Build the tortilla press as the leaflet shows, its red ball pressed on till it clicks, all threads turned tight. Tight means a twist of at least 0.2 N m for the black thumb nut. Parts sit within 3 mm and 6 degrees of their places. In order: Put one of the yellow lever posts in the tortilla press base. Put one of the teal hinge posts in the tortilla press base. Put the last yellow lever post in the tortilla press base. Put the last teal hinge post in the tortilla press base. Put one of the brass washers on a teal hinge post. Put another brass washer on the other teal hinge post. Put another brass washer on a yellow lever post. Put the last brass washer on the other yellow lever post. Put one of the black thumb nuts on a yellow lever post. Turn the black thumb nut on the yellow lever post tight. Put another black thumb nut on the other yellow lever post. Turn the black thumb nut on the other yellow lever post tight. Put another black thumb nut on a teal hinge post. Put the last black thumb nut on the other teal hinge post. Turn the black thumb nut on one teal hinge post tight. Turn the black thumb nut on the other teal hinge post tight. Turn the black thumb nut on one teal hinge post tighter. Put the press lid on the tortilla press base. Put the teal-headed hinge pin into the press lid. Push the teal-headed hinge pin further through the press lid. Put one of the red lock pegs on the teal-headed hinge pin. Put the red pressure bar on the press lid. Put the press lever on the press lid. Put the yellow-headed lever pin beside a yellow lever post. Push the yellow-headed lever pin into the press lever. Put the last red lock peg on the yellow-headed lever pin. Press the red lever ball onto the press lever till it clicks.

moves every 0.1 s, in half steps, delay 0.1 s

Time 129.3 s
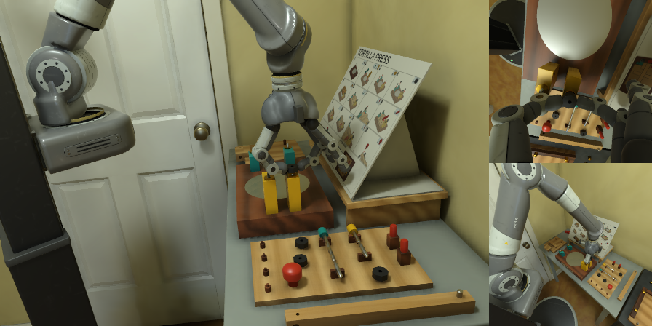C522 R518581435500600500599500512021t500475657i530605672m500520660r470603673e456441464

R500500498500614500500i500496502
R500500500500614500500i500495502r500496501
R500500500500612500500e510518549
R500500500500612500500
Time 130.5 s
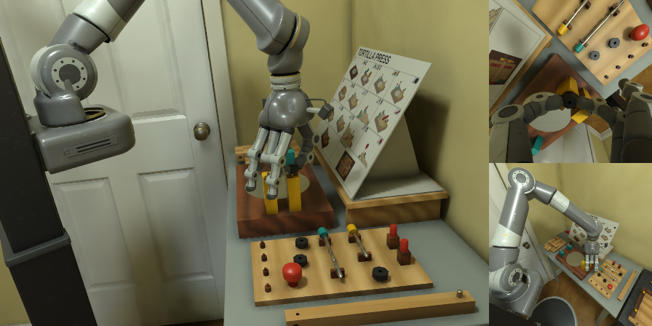C522 R518581435500600500413500450021t500475658i530595676m500520660r470594676e464459500

R502500500500606502500
R502500500500564502500
R500502498500520500500
R500502498500502500500m500491496
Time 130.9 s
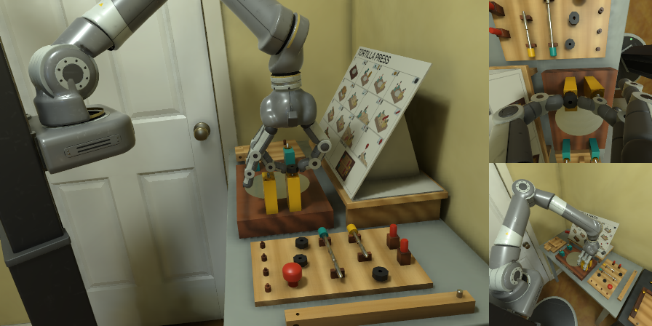C522 R518581436500600500400500510021t500476658i530595676m500521660r470594676e466467506

hold
hold
R500500498t500502499m500493497
R500498498t500501499m500498499
Rt500499500m500501500
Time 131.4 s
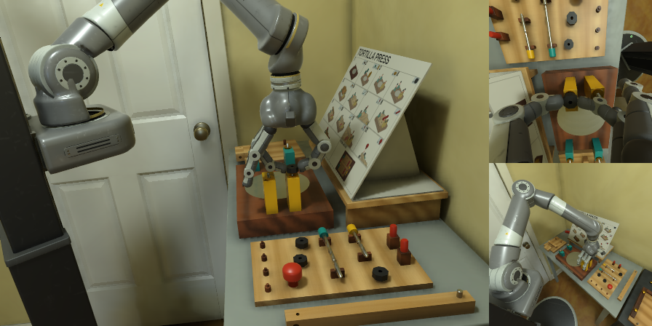C522 R518581435500600500401500510021t500476658i530595676m500521660r470594676e466467507

R500498498500490502500t500498500m500502500
R498498498500452502500t500496500m500503500
R498500498500412500500t500495500m500504499
R498500498502394500500i500515492r500514493
